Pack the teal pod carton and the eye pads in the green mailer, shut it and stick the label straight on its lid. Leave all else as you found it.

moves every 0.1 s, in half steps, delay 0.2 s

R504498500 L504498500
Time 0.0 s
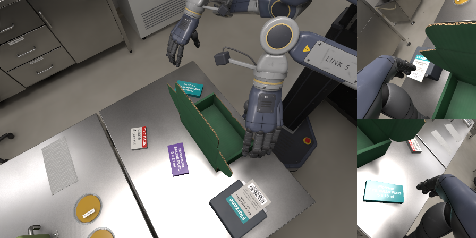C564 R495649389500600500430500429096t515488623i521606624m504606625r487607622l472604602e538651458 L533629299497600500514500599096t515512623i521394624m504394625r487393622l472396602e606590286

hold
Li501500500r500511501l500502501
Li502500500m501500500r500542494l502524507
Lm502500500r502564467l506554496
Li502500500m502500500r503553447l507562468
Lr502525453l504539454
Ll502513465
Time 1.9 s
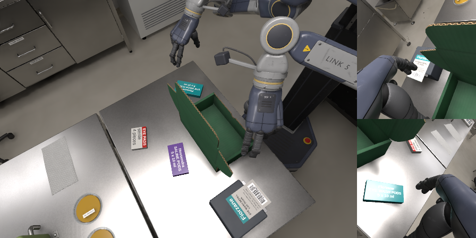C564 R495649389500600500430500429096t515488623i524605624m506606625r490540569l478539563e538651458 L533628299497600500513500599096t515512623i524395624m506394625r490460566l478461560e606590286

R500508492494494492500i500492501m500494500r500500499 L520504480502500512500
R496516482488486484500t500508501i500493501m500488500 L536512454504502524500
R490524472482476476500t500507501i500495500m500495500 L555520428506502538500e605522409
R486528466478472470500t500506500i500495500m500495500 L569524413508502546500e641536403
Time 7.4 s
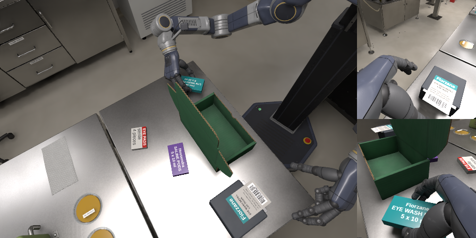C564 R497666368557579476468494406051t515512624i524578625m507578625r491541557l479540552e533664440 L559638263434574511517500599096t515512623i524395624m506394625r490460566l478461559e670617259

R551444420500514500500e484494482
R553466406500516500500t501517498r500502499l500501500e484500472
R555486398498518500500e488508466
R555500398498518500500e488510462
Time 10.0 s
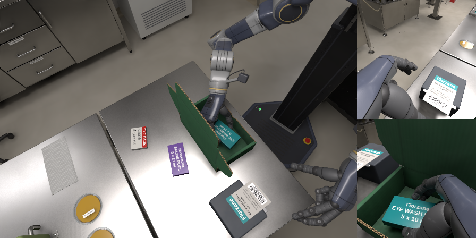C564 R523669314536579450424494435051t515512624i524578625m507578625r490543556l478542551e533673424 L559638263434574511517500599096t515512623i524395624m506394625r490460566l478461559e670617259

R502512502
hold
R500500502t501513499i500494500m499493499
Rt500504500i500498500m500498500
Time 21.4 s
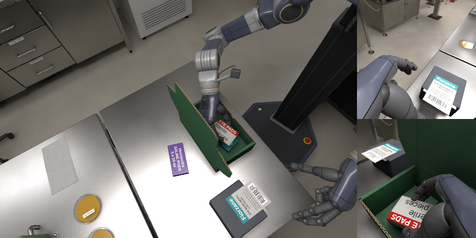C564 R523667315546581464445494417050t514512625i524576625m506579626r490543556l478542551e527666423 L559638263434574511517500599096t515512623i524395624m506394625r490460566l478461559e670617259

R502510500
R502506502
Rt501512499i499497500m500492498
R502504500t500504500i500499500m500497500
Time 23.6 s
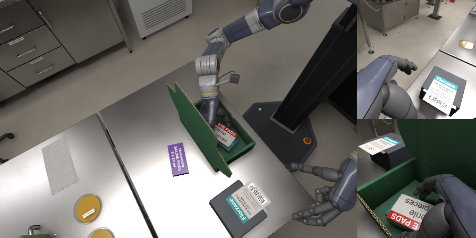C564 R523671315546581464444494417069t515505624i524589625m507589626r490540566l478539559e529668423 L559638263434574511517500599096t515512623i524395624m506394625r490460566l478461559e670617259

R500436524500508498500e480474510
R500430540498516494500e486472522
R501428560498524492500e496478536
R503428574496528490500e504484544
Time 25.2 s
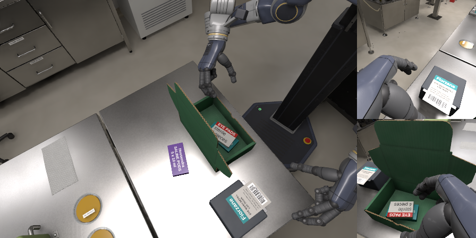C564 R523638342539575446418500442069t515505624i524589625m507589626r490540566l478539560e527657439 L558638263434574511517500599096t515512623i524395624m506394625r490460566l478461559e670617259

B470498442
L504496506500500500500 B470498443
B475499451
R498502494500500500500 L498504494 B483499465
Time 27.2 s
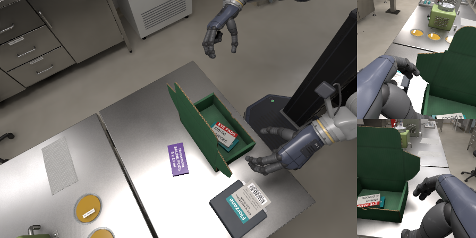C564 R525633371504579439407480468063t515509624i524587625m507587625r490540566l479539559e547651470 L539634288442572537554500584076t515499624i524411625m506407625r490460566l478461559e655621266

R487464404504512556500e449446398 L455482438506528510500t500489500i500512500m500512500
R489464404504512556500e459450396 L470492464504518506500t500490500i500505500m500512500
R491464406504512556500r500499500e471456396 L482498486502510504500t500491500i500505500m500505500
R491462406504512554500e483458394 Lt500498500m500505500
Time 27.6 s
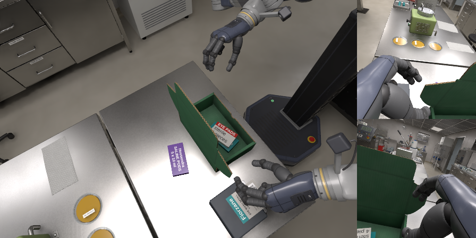C564 R520626349467576444420446474059t515511624i524584625m507584625r490541566l479539560e533638450 L529629270449566555573499568044t515484624i524426625m506422625r490460566l478461559e648626267

R491466408504512552500e493462400 L500498502t500497500
R487470416502510546500e499470420 Li500502500
R481476430502506538500e505480438 L502498502t501491498i499505499m500505498r500499498l501499498
R482484454502504526500e506490460 Lt500498500i500502500m500502500r500499500l501500500
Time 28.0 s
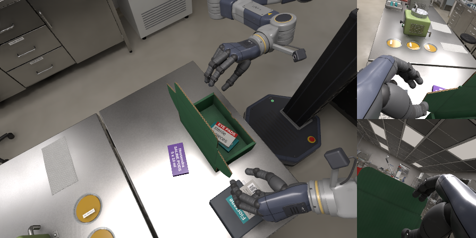C564 R517618328435558451445420477060t515509624i524584625m507584625r490540566l479539560e529628427 L526629268450564558576500565032t515477624i524431625m506430625r490460566l478461559e644627268

R486492476500502514500e504496478 Li500499500m501500500
R494496492e502496490 Lt499503501m500498501r500500501
hold
R500498506 Lt500501500
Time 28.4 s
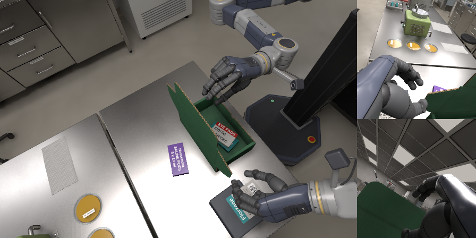C564 R513614316423544455462410477060t515509624i524584625m507584625r490540566l479539560e530624417 L526629268450564558576500565025t515473624i524434625m506433625r490460566l479461559e644627268

hold
hold
hold
R500500504 L500498504
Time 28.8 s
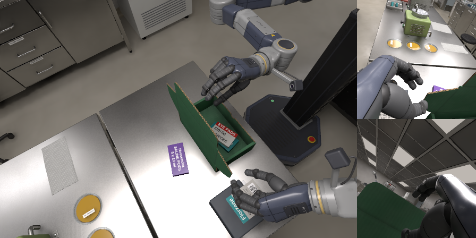C564 R512613316423544454462410478060t515509624i524584625m507584625r490540566l479539560e530624417 L527629268450564558576500565028t515475624i524432625m506432625r490460566l479461559e644627268

L500496504
R500500504
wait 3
R494498498
R482498492
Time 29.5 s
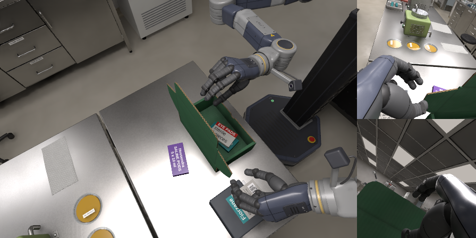C564 R512614316423544454462410478060t515509624i524584625m507584625r490540566l479539560e530624417 L526629268450564558576500565028t515475624i524432625m506432625r490460566l479461559e644627268

R468500484
R460502478498500502500
R464512480496500506500e502508494
R474522488494500510500e502510496
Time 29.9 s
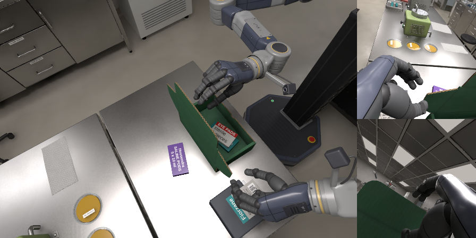C564 R507614313423544454462410478060t515509624i524584625m507584625r490540566l479539560e530624417 L526629268450564558576500565028t515475624i524432625m506432625r490460566l479461559e644627268

R486528494492500514500
R496528500490500516500
R504522506486500520500
R510514510484500524500
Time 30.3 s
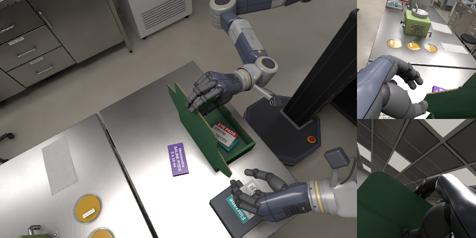C564 R501618310420536453469407481060t515509624i524584625m507584625r490540566l479539560e530627416 L526629268450564558576500565028t515475624i524432625m506432625r490460566l479461559e644627268

R514512510484500526500i500499500
R514512510486500526500i500497500
R514514510486500526500e506514490
R516518512486500524500i500495500
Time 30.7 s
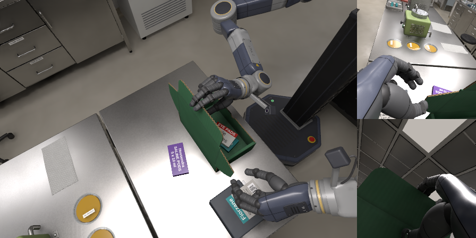C564 R504621311415514450488401493061t515510624i524588625m507584625r490540566l479539560e531633415 L527629268450564558576500565028t515475624i524432625m506432625r490460566l479461559e644627268

R520522514490500516500i499494500
R522526514494502510500i499492500
R522532514i499489501
R518540514500500502500i499486501
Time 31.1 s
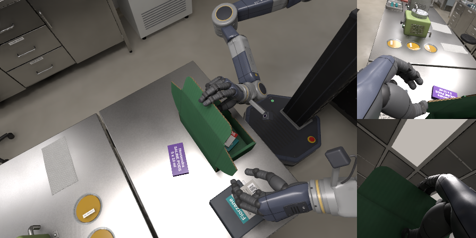C564 R508623314414497449503400502063t515510624i524591624m507585625r490540566l479539560e532637414 L527629268450564558576500565028t515475624i524432625m506432625r490460566l479461559e644627268

R514548512i499483501
R508552508504502496500i499479501m499494500
R504546506508502490500i499479501m499494500e502510502
R506534508512502484500i500485500e500506508
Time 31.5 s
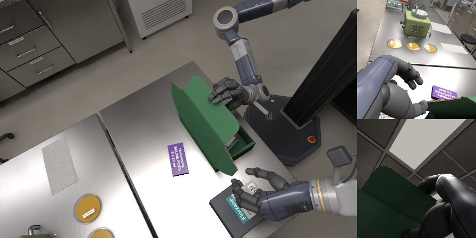C564 R513629317414494449505400504064t515509624i524590625m507587625r490540566l479539560e534641415 L527629268450564558576500565028t515475624i524432625m506432625r490460566l479461559e644627268

R508524510514502478500e498504514
R508518508516500474500i500491500
R504516506516500472500m500501500
R502514504516500472500i499494500m501502500
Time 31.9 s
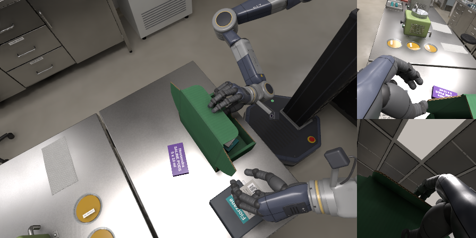C564 R515636317414509449492400496057t515509624i524580626m506582625r490540566l479539560e534643417 L526629268450564558576500565028t515475624i524432625m506432625r490460566l479461559e644627268

R500512504514500478500i499494499
R502510504510500486500i499495499
R502506502506500492500m500501500
Ri499495499
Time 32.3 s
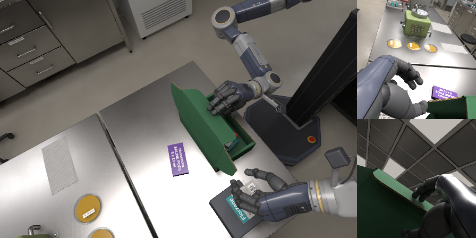C564 R516639318418528451476404486058t515509624i524581626m507584625r490540566l479539560e533643419 L526629268450564558576500565028t515475624i524432625m506432625r490460566l479461559e644627268

R498504502
Ri500496499
Ri500496500
R500496504i500496500
R502486504502502498500i500497500
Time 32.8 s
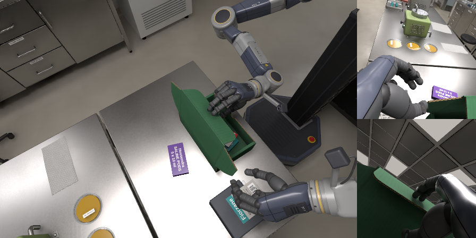C564 R516639318418530451474405485059t515509624i523582625m506585625r490540566l479539560e533643420 L526629268450564558576500565028t515475624i524432625m506432625r490460566l479461559e644627268

R504470506
R510456508i500497500e492476500
R518446514e492472498
R526442522t500505500m500496500e492476504
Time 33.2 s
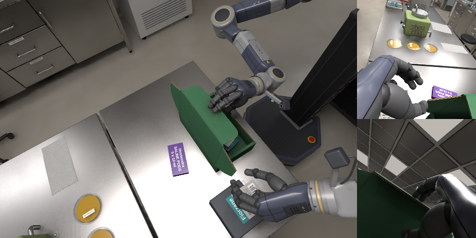C564 R516635318418531452473405484059t515509624i524582625m506585625r490540566l479539560e533642419 L526629268450564558576500565028t515475624i524432625m506432625r490460566l479461559e644627268

R524448536498498492500i500501500m500489500e492486520
R510458550498494480500t500509500m500488500e492490540
R471468564498490466500t500512500m500488500e493492578
R435474571498486452500t500511500m500495500e497492608
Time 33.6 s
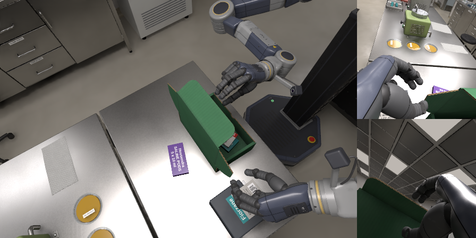C564 R521624324420535451469406485051t515513624i524581625m506578625r490540566l479539560e531637421 L526629268450564558576500565028t515475624i524432625m506432625r490460566l479461559e644627268

R415482573496484446500t500501500i500499500e507492616
R411490569496484444500t500501499i500495500m500498499l500500499e513486612
R413500565496484444500t500501500i500497500m500498500e519482596
R416508559494486444500t500503500i500490500e521482580
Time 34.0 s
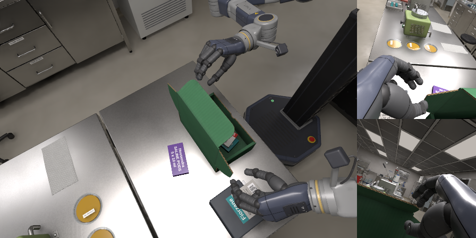C564 R507620338443559443439423481039t515522624i524581625m506571625r490540566l479539560e531636442 L526629268450564558576500565028t515475624i524432625m506432625r490460566l479461559e644627268

R424512551492486444500i500490500e519482560
R434514543490486442500t500502500i500498500m500498500e512480540
R444516534490486442500t500509498i500499499m500495498r500501498l500500498
R452516526490484444500t500501500i500499500m500499500r500501500l500500501
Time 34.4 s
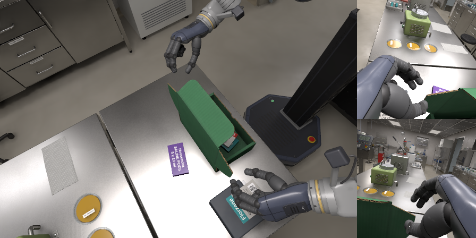C564 R490622350478573435415453476031t515524624i524571625m506569625r490540566l479539559e535631460 L526629268450564558576500565028t515475624i524432625m506432625r490460566l479461559e644627268

R462518514490484448500t500505499i500494500m500498500r500500499l500500499
R474522504492486454500t500496501i500499501m500503501r500500501l500500501
R488522496494490468500i500498501
R496516494496496482500
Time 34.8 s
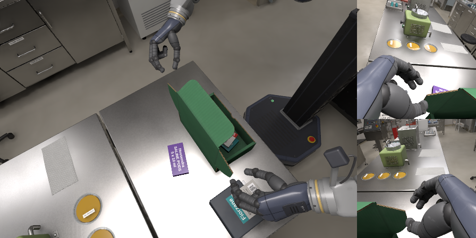C564 R481626355516568429406489468024t515529624i524569625m506566625r490540565l479539559e535630461 L526629268450564558576500565028t515475624i524432625m506432625r490460566l479461559e644627268

R502508496500498492500
Ri500499499
R504498500500500500500i500500499
hold
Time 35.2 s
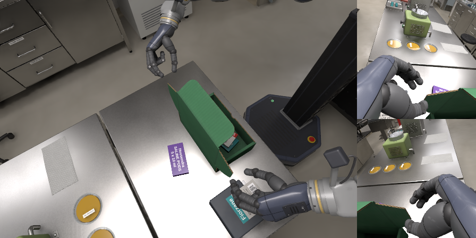C564 R480629354527564428406500465028t515525624i524568626m506568625r490540566l478539559e534632457 L526629268450564558576500565028t515475624i524432625m506432625r490460566l479461559e644627268

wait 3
R502498500
hold
hold
R502504494 L500504506
R502508486i500501500 L496508512t500499500
R502516476t500505500i500499500m500498500 L490516520t500495499i500502499m500502499r500500499l500500499
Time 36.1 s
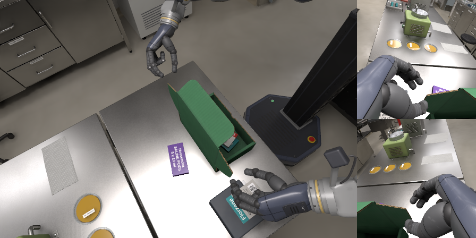C564 R480629353527564428406500465028t515525624i524568625m506568625r490540566l478539559e533632456 L526629268450564558576500565028t515475624i524432625m506432625r490460566l479461559e644627268

R502522470t500503500i500498500m500497500 L486524526t500497500i500503500m500503500r500501500l500499500
R508524468t500504499i500498500m500498500 L484526528t500496500i500502500m500502500r500500499
R512524472t500509497i499495499m500495498r500500498l501500498e496502486 L484524526t501492498i499504499m500504499r500499498l500499498
R510518480t500501500i500501500m500499500r499500500l501500500e498502490 L488516518t500499500i500501500m500501500r500499500l500500501
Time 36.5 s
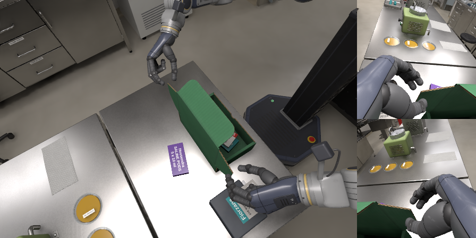C564 R480633347527564428406500465023t515528624i524567625m506566625r490540566l478539559e533633453 L523633273450564558576500565023t515471624i524434625m506434625r490460566l479461559e643629268

R508508488t500506499i500498499m500497499r500500499l500500499 L494510512t500495499i500503500m500503499r500500499l500500499
Rt501510498i500495499m500495499r500500497l500500498 Lt499504501i501500501m500500501r500501502l500501501
Rt500497501i500499501m500500501r500500501l500500501 Lt500498500i500501500m500501500r500500501
R502500502t500499501i500501501m500500501 Lt500504501i500499500m500499501r500500501
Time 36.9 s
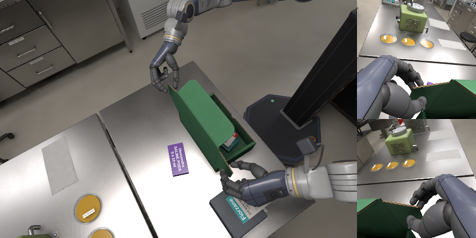C564 R482637343527564428406500465016t515534623i523565624m506563624r490540565l479539558e532634451 L521637276450564558576500565016t515467623i524436625m506436624r490459565l478460559e641631269

Rt500503500i500499500m500497500r500501500l501500500 Lt500498501i500504500m500504500
Rt499501501i500496500m500496500r500500501l500500501 Lt500498500
Rt499501501 Lt500496500i500504500m500505500
Rt499500502i500497501m500497501 Lt500495500i500505500m500505500
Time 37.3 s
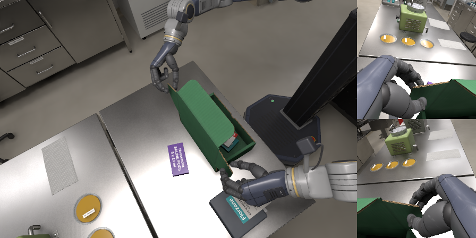C564 R482637343527564428406500465010t516537623i523563625m506560624r490541565l479539558e532635451 L521637276450564558576500565016t515468624i524438625m506438625r490460566l478461559e641631269

Rt500503500i500496500m500496500 Li500505500m500505500
Rt500505500i500495500m500495500 Lt500496500i500505500m500505500
Rt500506500i500494500m500495500 Lt500496500i500505500m500505500
R502498502t500499500i500495500m499500500 Lt500496500i500505500m501500500
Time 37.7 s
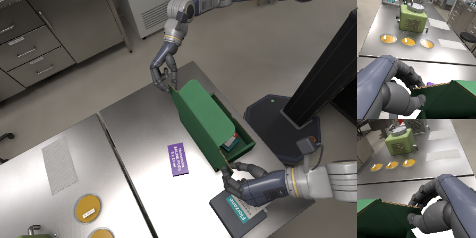C564 R481637343527564428406500465004t515538625i523558625m506556625r490540566l478539560e532635451 L521637276450564558576500565005t515463624i524444625m506443625r490460566l478461559e641631269

Rt500499500i500494500m500501500 Lt500497499i499501500m500502499
Rt501510497i499497499m499495498r500500499l500500499 Lt501489496i498504498m500506497r500500498l501499499
Rt502519494i498494497m500491496r500500497l501500497 Lt502482492i498507496m499510495r500500497l501499497
Rt503525490i498492495m499488494 Lt502480491i498509495m499511494
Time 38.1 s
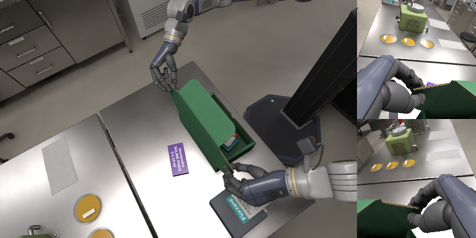C564 R481637343527564428406500465002t515538625i524553626m506556626r490540566l478539560e532635451 L521637276450564558576500565001t515461625i524447626m506445626r490460566l478461559e641631269

Rt502522491i498490495r500500497 Li498509496m499512494r500500497
Rm499488494r500500497l501500498 Lt502481492r500500497l500500498
Rl501500498 Ll500500498
Rr500500497l500500498 Lr500500497l500499498
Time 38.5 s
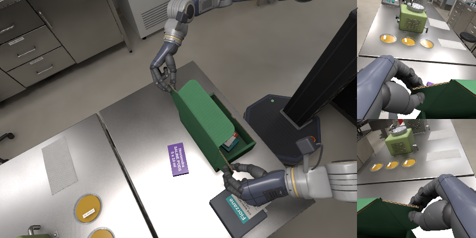C564 R482637343527564428406500465000t515542624i524553625m506555626r490540563l479539557e532635451 L521637276450564558576500565000t515459623i523447625m507446625r490460562l479460556e641631269

Rr500500497l500500498
Lr500499497l500499498
Rr500501497l500501498
hold
L504498500r500499498l500499498
Rm498488494r499501499l500501499
hold
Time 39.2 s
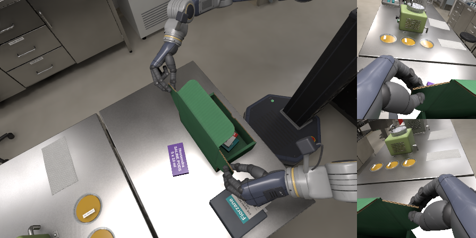C564 R482637343527564428406500465000t515541624i524553625m507555625r490541557l479540552e532635451 L521637276450564558576500565000t515460624i523447625m508446625r490459557l478458552e641631269

Lr499498499
Rr500501499l500501499
R502498504500502500500
R504498504500506500500 L504498502500496500500
R506498506498510500500 L508498504500490502500
R512498508498520500500 L512498508502480502500e520488494
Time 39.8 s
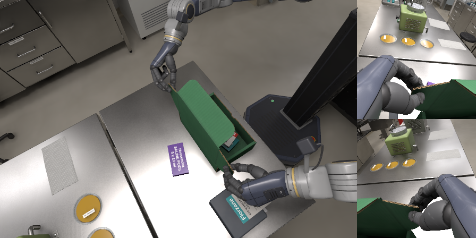C564 R482637343527564428406500465000t515541624i524553625m505555626r490542556l478542551e532635451 L521637276450564558576500565000t515460624i523447625m508446625r490457556l478458551e641631269

R518500508498528498500 L516500512502472502500e526478492
R522500508496532498500 L518500514502468502500e522480494
R522500508496534500500 L518500516504466502500t503481492i499508497m498512493
R524500506496534500500 L516500520504466504500
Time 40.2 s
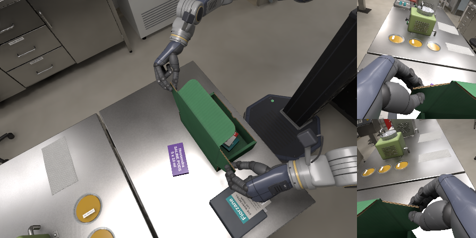C564 R483637344516563424402500479000t514541624i524553625m505555626r490542556l478542551e533634455 L522637277442563551566500575000t515460624i523448625m508446625r490457556l478458551e646628268

R526500502494534498500i498492497m500486493r500501500e498502492 L514500522502466506500
R528502498494534498500e496506484 L512500526504466506500i498506498m497514493
R532502494494534500500e492508470 L510500530504466506500
R536502490492534500500e490510460 L506500536502466506500t504482493i498507497m496515492
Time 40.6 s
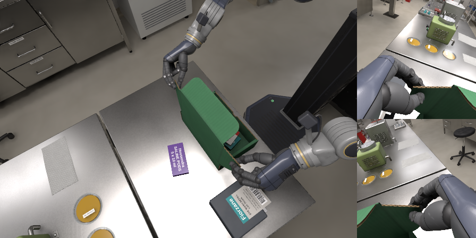C564 R486637345498561421400499502000t513542624i523553625m505556626r490542556l478542551e534634457 L525637279430561537548500588000t515459623i524448625m509445625r490457556l478458551e648627267

R538502484492534502500 L504502542502466506500
R540504480492532502500t504520492i498489496 L502504546502468508500
R540506478492528502500 L500504548502470508500e438502517
R540508474494524502500 L496506548502476508500
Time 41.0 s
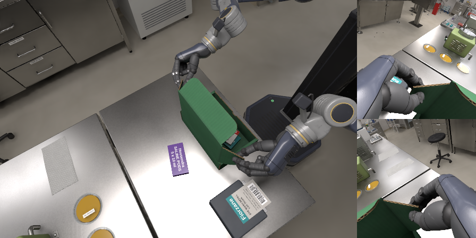C564 R492637345473556422405499532000t514542624i524554626m506555625r490543556l478542551e532636449 L528637285419557515519501598000t515459623i524447625m509446625r490457556l478458551e641629269

R540510472496518504500 L494510548500482506500
R540516476496512506500t501523490i497488494m499491495e498504454 L498514548496488506500
R540522484496506508500i497489495 L504520544494494506500
R540530492496500508500 L512530538494500508500
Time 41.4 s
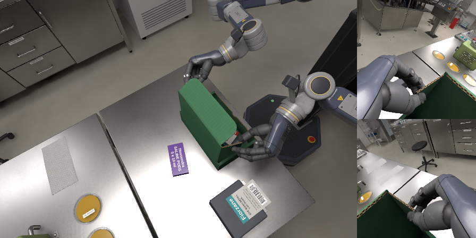C564 R499638341456551426413499550000t517540625i524555626m506553625r490543556l478542551e531638437 L528638292414551498499501600000t517461624i524446626m509447624r490457556l478458551e629630273

R538536498496494508500 L518536534494506508500e504540508
R534540502498492510500t498521491m499488494 L518540530494506506500e512556508
R530544502500494510500e514538512 L516544526494506506500e516564512
R526546502500494508500e522554512 L516546522494506504500e522564514
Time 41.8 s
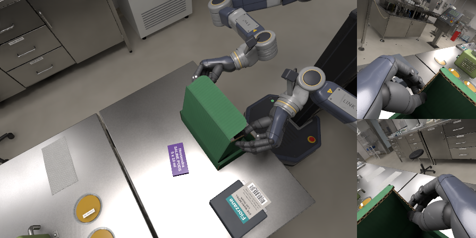C564 R505642342448544427417494555001t518541625i525559626m506555625r490543556l478542551e532641435 L531642297411544490493507599002t519461624i524444626m509446625r490457556l478458551e627635275

R522546502500494508500e526558514 L512544518494506504500e524560516
R516536502e522546512 L508536516496506502500e520548514
R512526498502496502500e516532508 L504526514498506500500t499480492i497513495m496513493e514532510
R508518494 Le506516506
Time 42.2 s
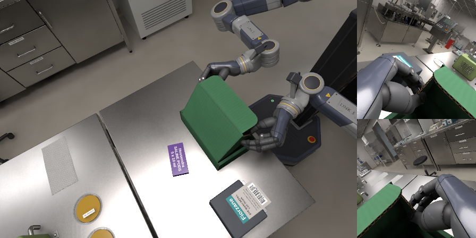C564 R510649344444537425418487555000t517542624i525559626m505554625r490543556l478542551e536651438 L536649300408537488492513599001t519461624i525443626m509446625r490457556l478458551e631648277

Rt498520492 L496512508
Li498512496m498511495
Lt499481492m499509496
Rt497518492i497486495m501490495 Lt499483493i498510497m500508497
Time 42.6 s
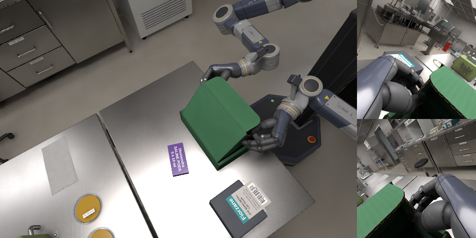C564 R511651345443535426418486556000t517541624i525559626m505554625r490543556l478542551e538655438 L537651301407535488492514599001t518460624i525443626m506447625r490457556l478458551e633652279

R504508492t496515494i497487496m501492496 Lt498486495i497509497m500505498e502508504
R502508494t496513495i497489496m501493497 L496506506500504496500t496489496m500504498e504514508
R500504498t495511496i498489497m500494498 L498504502500504496500t496491497i497509497e508516506
R498502502t495510496i498490497m500495498 L500502498t496492497m500503499e512516504
